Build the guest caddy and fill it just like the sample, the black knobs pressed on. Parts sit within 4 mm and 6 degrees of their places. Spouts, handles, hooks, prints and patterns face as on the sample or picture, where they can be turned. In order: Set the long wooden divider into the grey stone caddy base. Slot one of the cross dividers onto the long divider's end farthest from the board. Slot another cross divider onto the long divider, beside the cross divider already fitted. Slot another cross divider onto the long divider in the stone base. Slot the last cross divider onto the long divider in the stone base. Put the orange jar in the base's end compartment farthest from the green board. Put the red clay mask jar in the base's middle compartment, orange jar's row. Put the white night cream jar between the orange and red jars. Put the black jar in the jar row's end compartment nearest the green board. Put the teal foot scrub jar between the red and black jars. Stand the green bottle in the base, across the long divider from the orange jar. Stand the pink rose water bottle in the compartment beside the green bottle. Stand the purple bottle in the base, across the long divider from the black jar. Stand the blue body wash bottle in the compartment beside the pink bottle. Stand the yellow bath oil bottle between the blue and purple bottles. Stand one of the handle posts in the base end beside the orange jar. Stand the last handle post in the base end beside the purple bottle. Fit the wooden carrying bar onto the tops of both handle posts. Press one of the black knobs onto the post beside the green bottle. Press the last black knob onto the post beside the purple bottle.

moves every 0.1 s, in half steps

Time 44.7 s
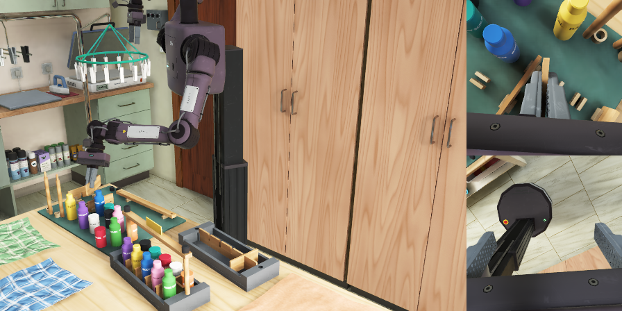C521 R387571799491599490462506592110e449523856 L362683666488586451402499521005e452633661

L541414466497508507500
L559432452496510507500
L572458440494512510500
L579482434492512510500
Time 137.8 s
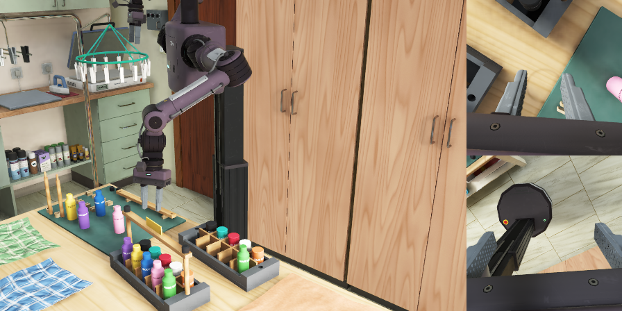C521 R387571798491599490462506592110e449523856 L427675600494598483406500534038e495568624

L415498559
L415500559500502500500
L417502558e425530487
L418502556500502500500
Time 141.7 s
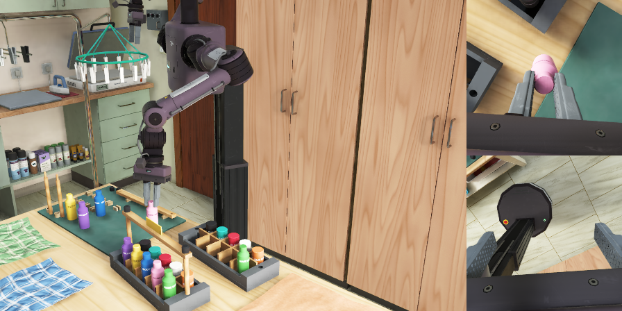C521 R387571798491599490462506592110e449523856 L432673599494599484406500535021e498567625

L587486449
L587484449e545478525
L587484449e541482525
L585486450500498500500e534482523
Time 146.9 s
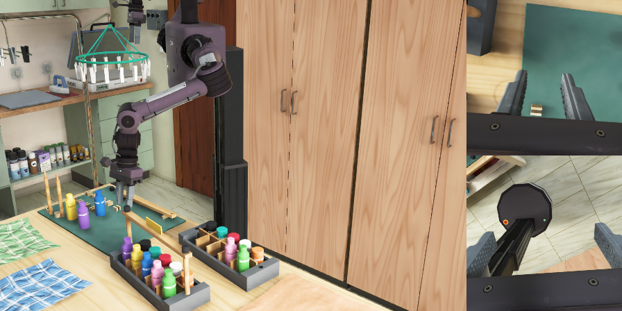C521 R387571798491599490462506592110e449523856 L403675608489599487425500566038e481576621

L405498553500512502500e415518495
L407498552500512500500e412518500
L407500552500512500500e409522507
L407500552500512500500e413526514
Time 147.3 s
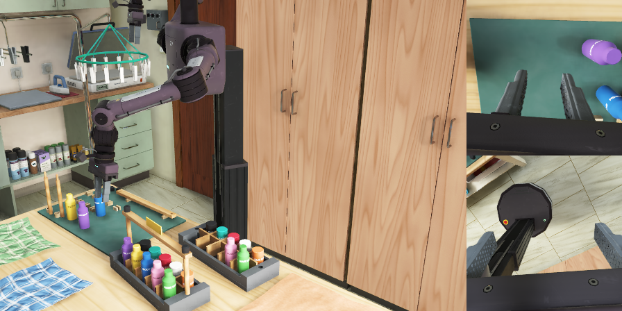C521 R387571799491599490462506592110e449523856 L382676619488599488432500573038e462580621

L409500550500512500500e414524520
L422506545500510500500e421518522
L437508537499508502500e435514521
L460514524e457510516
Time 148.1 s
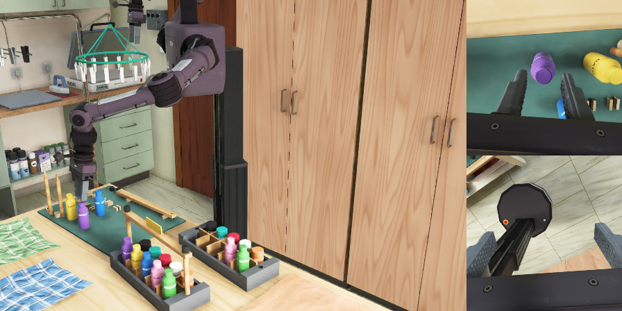C521 R387571799491599490462506592110e449523856 L364680629487599489437500578038e442585627

hold
L502516500
L502532500
L504534501
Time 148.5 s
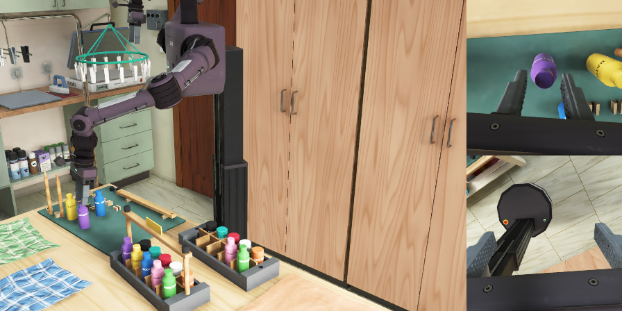C521 R387571799491599490462506592110e449523856 L364684629487599489437500578038e441587627

L502526501
L502516501
hold
hold
L502496501500502500481
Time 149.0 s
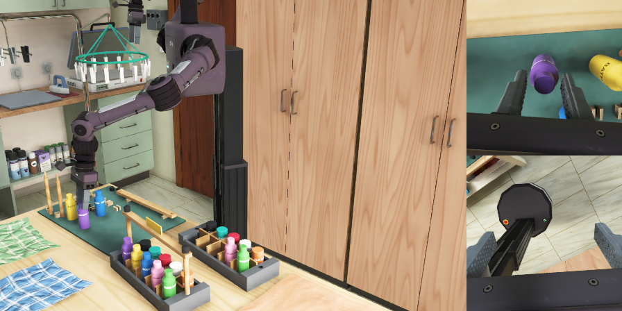C521 R387571799491599490462506592110e449523856 L365687629487599489437500578038e441588628

hold
hold
hold
hold
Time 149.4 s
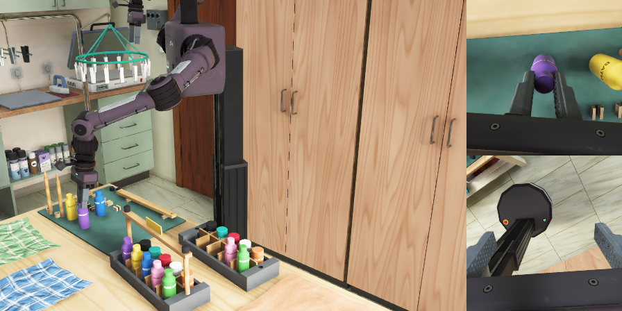C521 R387571799491599490462506592110e449523856 L365687629487599489438500578021e441588628

L500498500500500502496
hold
L502498501
hold
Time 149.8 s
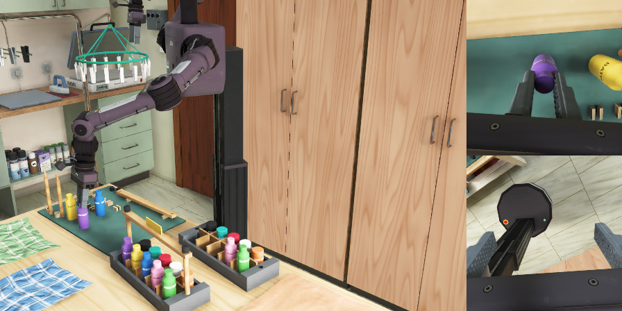C521 R387571799491599490462506592110e449523856 L364687629486599490438500578021e441588628

hold
L502486501
L506474499500498500500
L525470492500492500500
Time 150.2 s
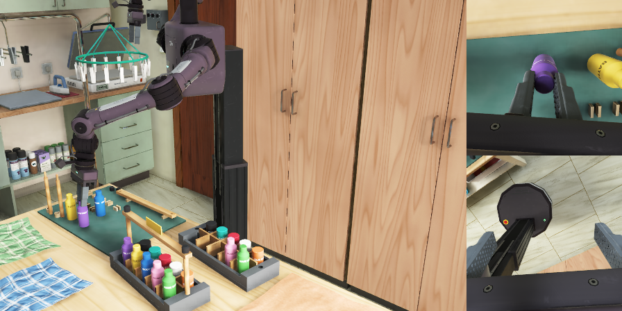C521 R387571799491599490462506592110e449523856 L365684628486598489438500578021e442587627

L550472484500488500500
L576476474500482500500
L591482469500478500500
L597486467500476500500
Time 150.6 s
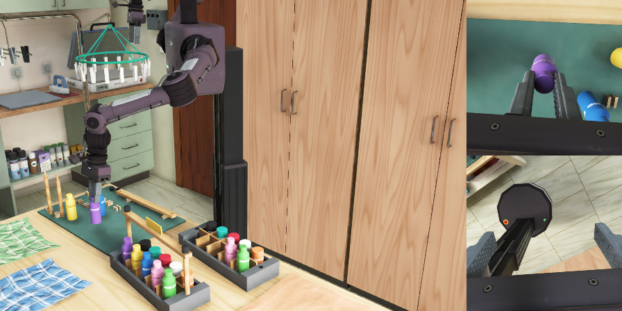C521 R387571799491599490462506592110e449523856 L379680623488598488428500569021e456584622

L597486467500476500500
L597488467500476498500
L597488467500476498500
L598488469500476500500
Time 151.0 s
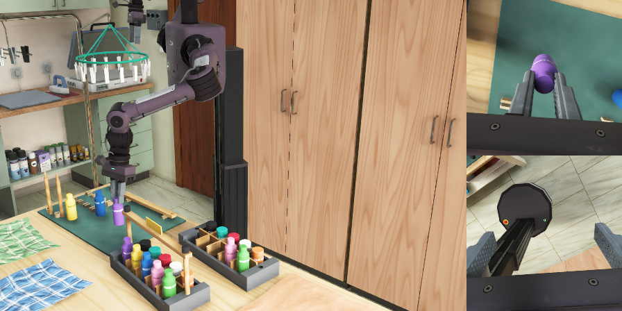C521 R387571799491599490462506592110e449523856 L401677615491598485416500555021e475578620

L599486467500476500500
L599486467500476500500
L598488469500476500500
L598488469500474500500
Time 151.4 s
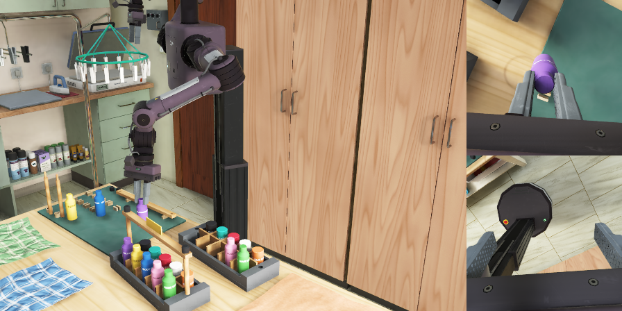C521 R387571798491599490462506592110e449523856 L422675608493598484408500538021e492570623

L597486467500474500500
L597488467500476500500
L598488469500476500500e556470530
L598488469500476498500e555476532
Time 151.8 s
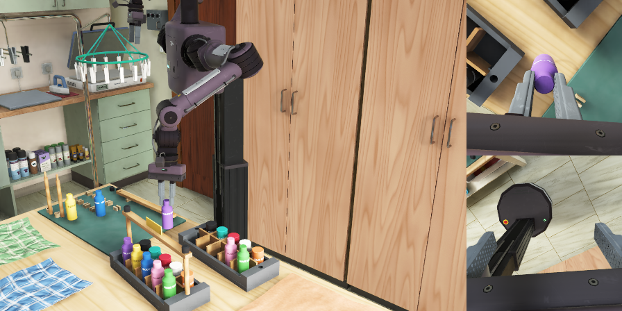C521 R387571798491599490462506592110e449523856 L444672600496598483402500520021e506562629

L594488470500478500500e546474532
L582490475500480500500
L567494480500484498500
L544498486500488500500
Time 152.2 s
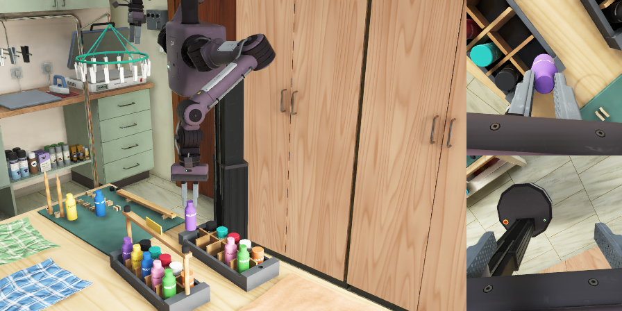C521 R387571798491599490462506592110e448523856 L462671594499599483400500505021e514557635

L527504492500492500500
L512504499
hold
hold
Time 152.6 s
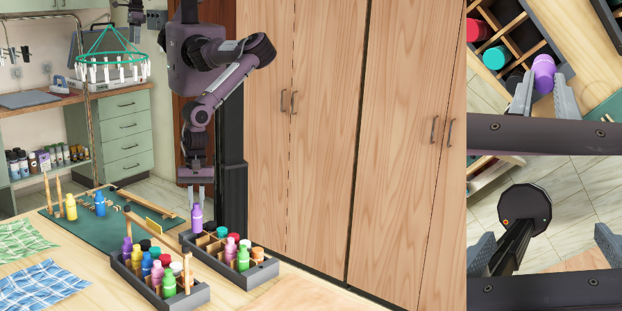C521 R387571798491599490462506592110e449523856 L465672593500599483400500501021e515556636

hold
hold
L501514504
L501534504
L499548502498500500500
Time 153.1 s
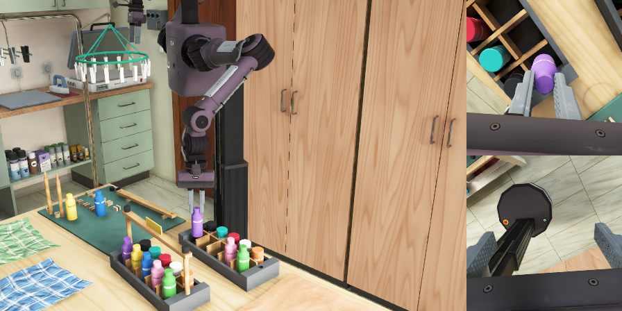C521 R387571799491599490462506592110e449523856 L466677593500599483400500501021e513557634

L499552502
L500542502
L501526504500500500517
L501510504
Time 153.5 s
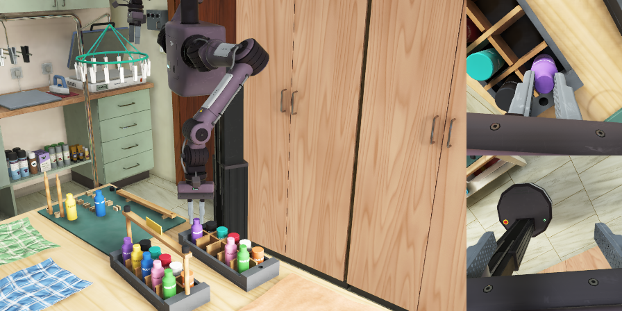C521 R387571798491599490462506592110e449523856 L465685593500598483400500501021e508561631

hold
hold
hold
hold
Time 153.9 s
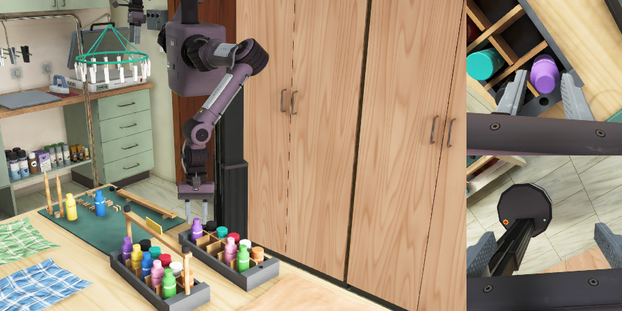C521 R387571798491599490462506592110e449523856 L465685593500598483400500501038e508561631

hold
hold
hold
L501484504
L501472504
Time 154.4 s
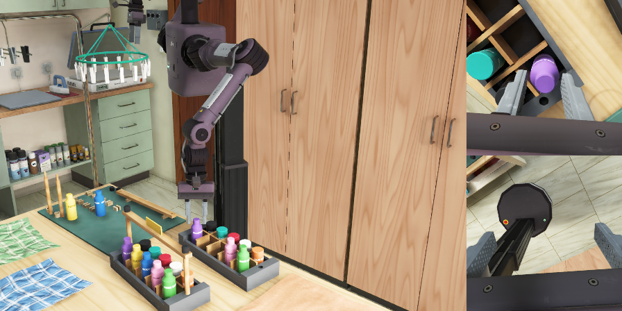C521 R387571798491599490462506592110e449523856 L465684593500598483400500501038e509560631

L494460508498506500500
L480454513498514500500
L465462525496522499500e512496509
L450476532494530501500e505504503
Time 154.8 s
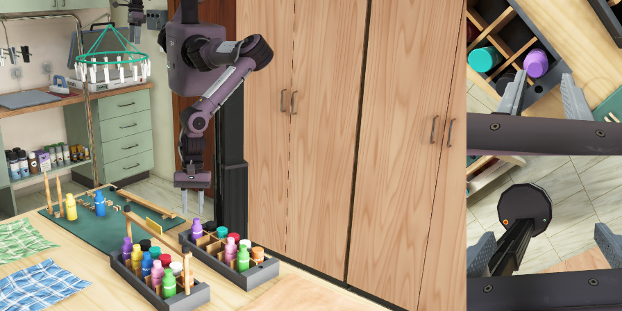C521 R387571799491599490462506592110e449523856 L461676596498598481401500511038e512558634

L443486536494534501500
L441492536494534501500
L439496539494536501500
L441498538495536503500
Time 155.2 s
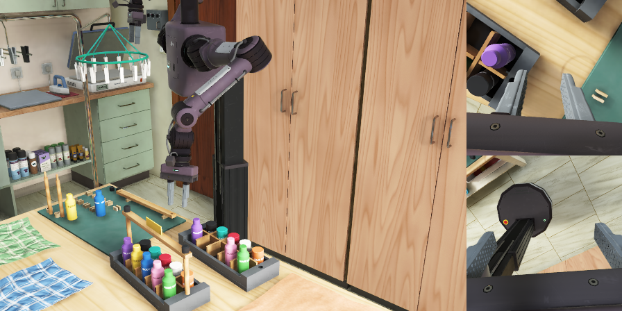C521 R387571798491599490462506592110e449523856 L448674603492597478407500537038e510559632

L442500540495536503500
L442498540495534503500
L441498538495534503500
L441500538495536505500
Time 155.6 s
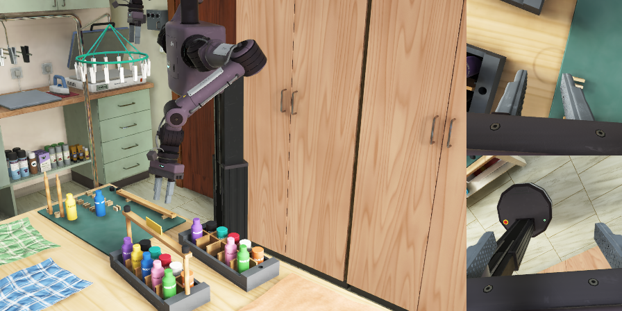C521 R387571799491599490462506592110e449523856 L434674611483596477420500560038e506562629

L441500538495536505500
L440498541495536505500
L442498540495536505500
L442498540495534505500
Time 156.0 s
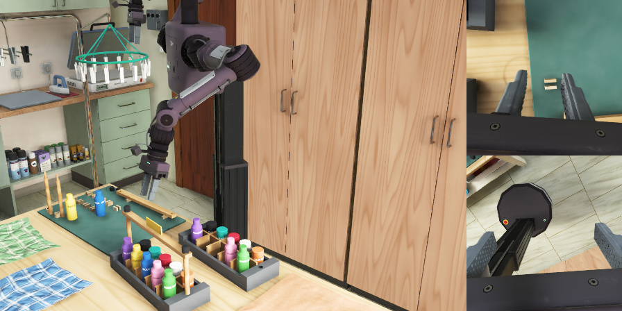C521 R387571798491599490462506592110e449523856 L421674619474594480440500580038e501565626

L442500542497534507500
L442500542497536507500
L442498540497536507500
L442498540497536507500
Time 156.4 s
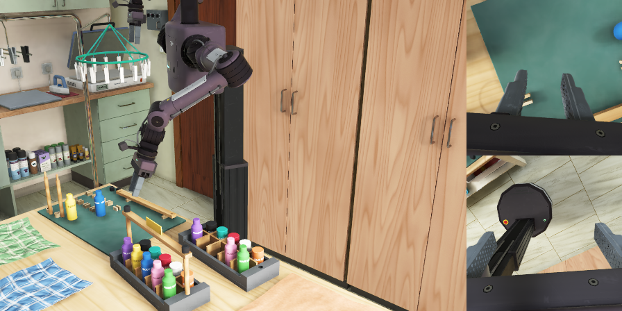C521 R387571799491599490462506592110e449523856 L408675628465593486463500593038e495569624

L442498540497536507500
L442498540499534506500
L442498542499534506500
L442498542499536506500
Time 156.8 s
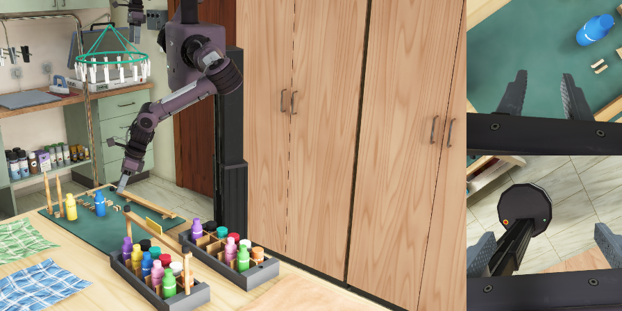C521 R387571799491599490462506592110e449523856 L395675637458591496490500599038e487574622

L442500542499536506500e455518492
L444500542499534506500
L444500542502534508500
L448504541501534506500
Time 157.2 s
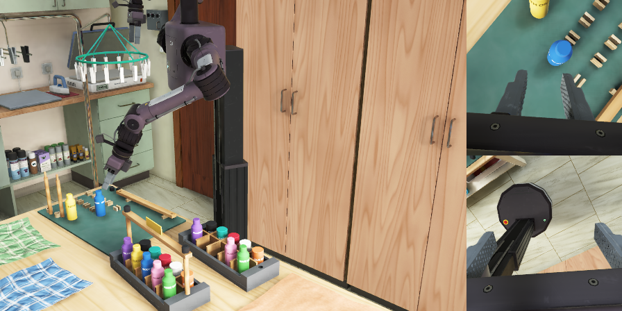C521 R387571799491599490462506592110e449523856 L382675646454589508517500599038e477579621

L455506535501530506500
L462508531501524506500
L476512522501516504500
L489516513500508502500
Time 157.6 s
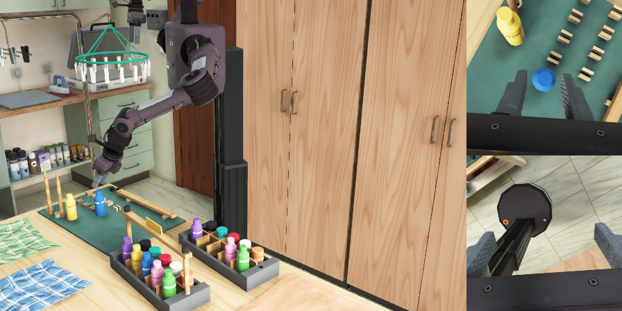C521 R387571799491599490462506592110e449523856 L373677652454587517535500594038e469583621

L497510505500504500500
hold
hold
L502498501
L502502501
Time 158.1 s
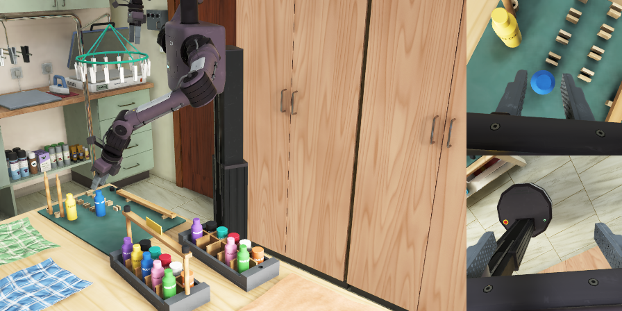C521 R387571799491599490462506592110e449523856 L372679653454587518537500593038e468583621

L502516501
L502530501
L502532501
L502526501
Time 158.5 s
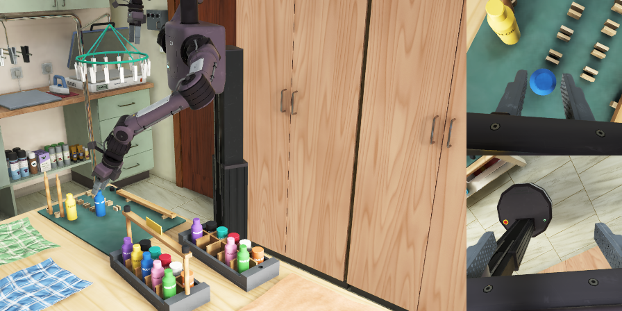C521 R387571799491599490462506592110e449523856 L372684653454587518537500593038e467586621

L502516500
hold
hold
L502498501500498500481
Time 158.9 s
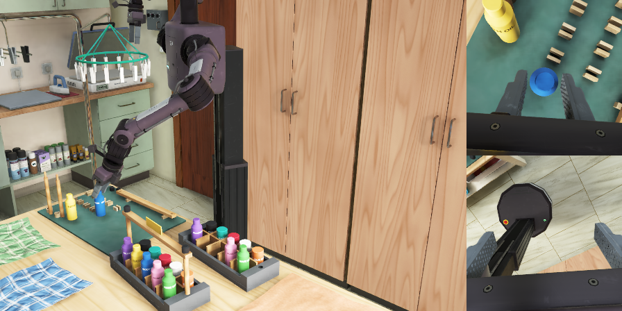C521 R387571799491599490462506592110e449523856 L372686653454587518537500593038e466587622

hold
hold
hold
hold
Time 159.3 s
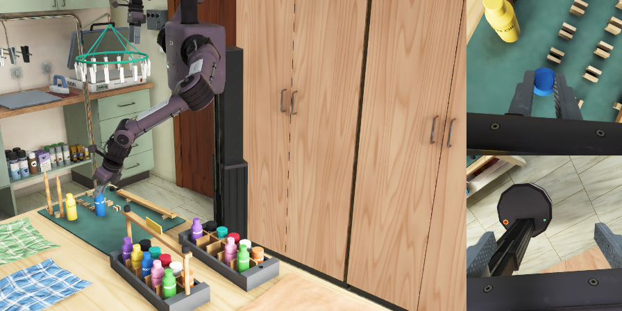C521 R387571799491599490462506592110e449523856 L372686653454587518536500593021e466587622

L502498501500500500496
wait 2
L500484502
L504470499
L518458488500492500500
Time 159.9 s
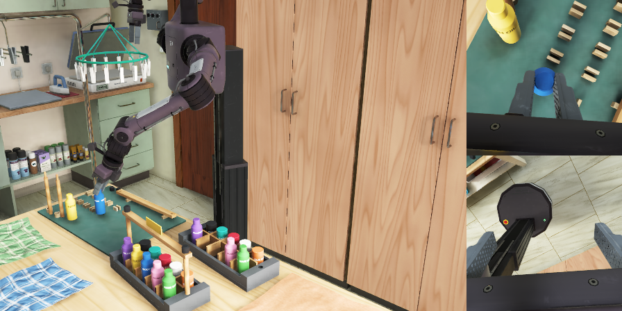C521 R387571799491599490462506592110e449523856 L373682652454587518535500594021e470584621

L537452473500482500500
L558454458500472502500
L572462448500466502500
L577470443500464500500
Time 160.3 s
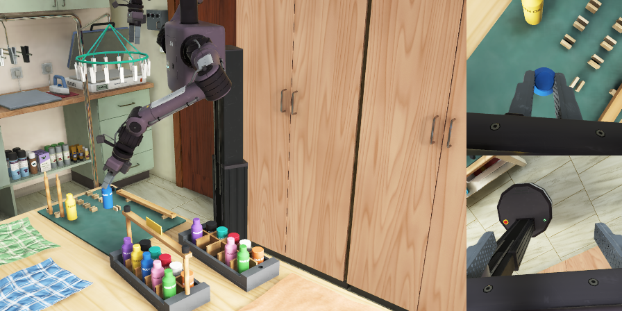C521 R387571799491599490462506592110e449523856 L384674644451587508517500599021e482577621

L577476443500464500500
L575480444500462500500
L575480444500462500500
L577480443500462500500
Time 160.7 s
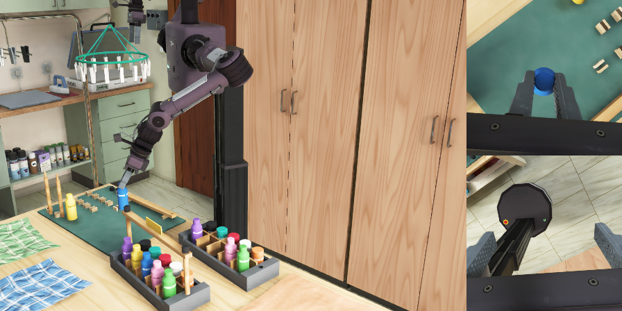C521 R387571799491599490462506592110e449523856 L401669631450587494488500599021e498567625

L579480443500464500500e558462530
L580480445500464500500e557466534
L580478445500462500500
L582478444500462498500
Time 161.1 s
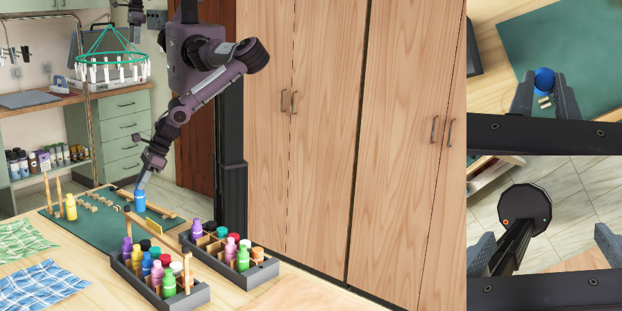C521 R387571799491599490462506592110e449523856 L418665618454587481460499592021e510559632

L580478445498464499500
L578480445498464500500
L580480445500462500500e535476537
L581478442500462500500e533482537
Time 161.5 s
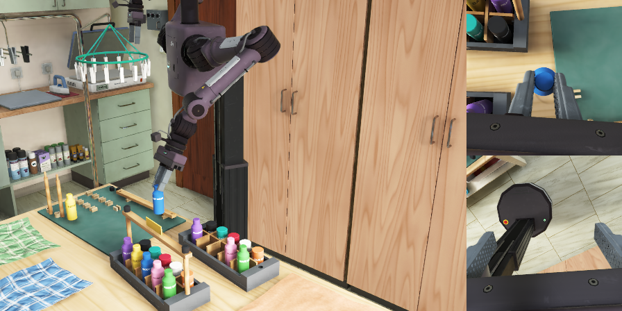C521 R387571799491599490462506592110e448523856 L436661605462587468436500577021e519552641

L582478444500462500500e529482534
L582480446500462500500e524482531
L580478445500462500500e519484528
L580478447500464498500e516488525
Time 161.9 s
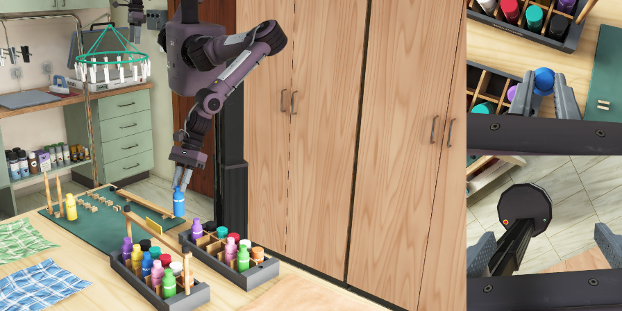C521 R387571799491599490462506592110e448523856 L453656592472587459417499555021e524548648

L582480446498464499500e516492523
L582486446498462500500
L580494447500462500500
L577516449500464500500
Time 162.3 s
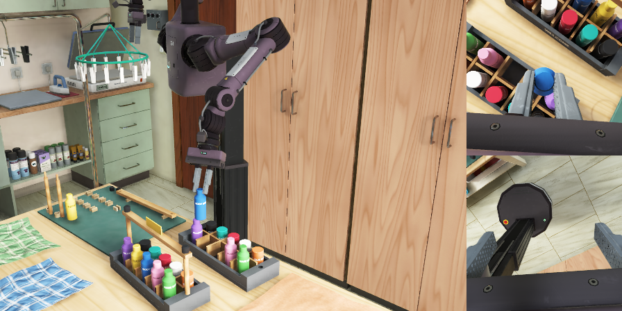C521 R387571799491599490462506592110e448523856 L471654580485587453404500530021e527547651

L570540455500468498500
L548558468500478498500e487530472
L527564483500488500500
L511552495498494500500
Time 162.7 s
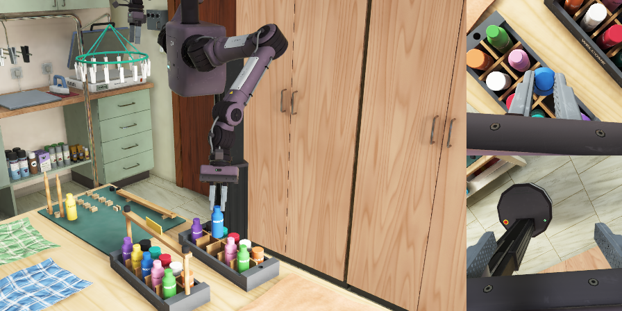C521 R387571798491599490462506592110e449523856 L483667571494587451401500512021e523553644

L505534503
L501514504
L499502504
hold
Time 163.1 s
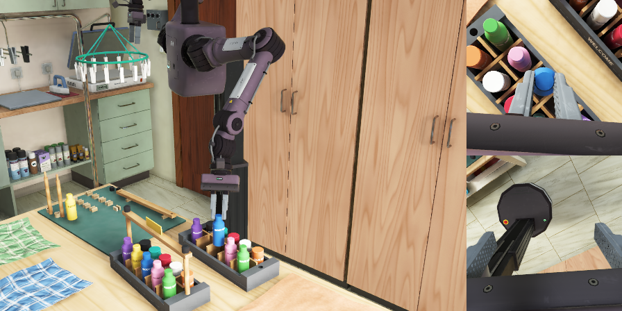C521 R387571799491599490462506592110e449523856 L483671572494587450401500511021e522554643

hold
L500516502
L500536502
L500548502
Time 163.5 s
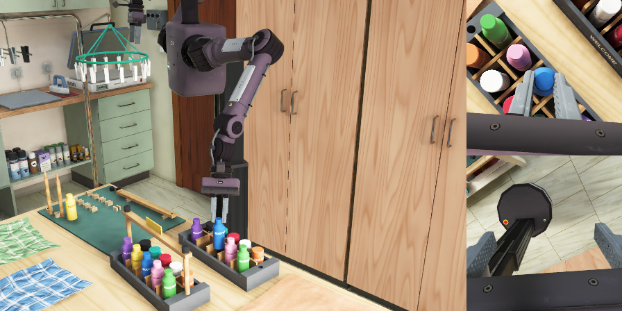C521 R387571799491599490462506592110e449523856 L483675572494587450401500511021e520555641

L500552502
L501542504
L501526504500500500517
L501510504
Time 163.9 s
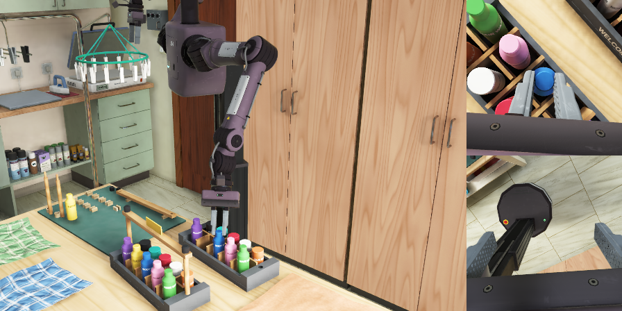C521 R387571798491599490462506592110e449523856 L483684571494587450401500511021e515559636

hold
L501500504
hold
hold
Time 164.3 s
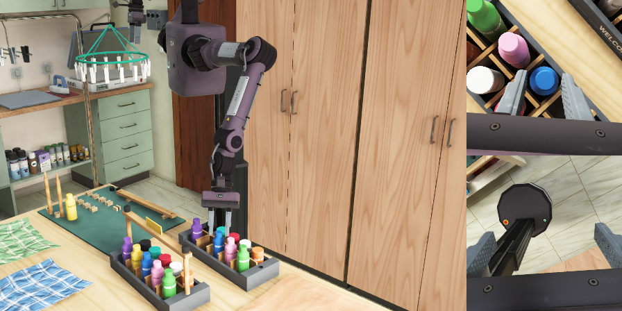C521 R387571799491599490462506592110e449523856 L483685572494587450401500511038e515560635

hold
hold
L500484502
L499472504e521492518
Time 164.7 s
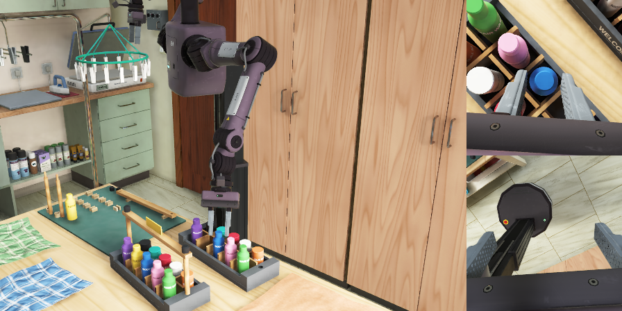C521 R387571798491599490462506592110e449523856 L483684572494587450401500511038e515559636

L490458509500504500500
L476452514500510500500
L453460527502522500500
L430474537502530500500
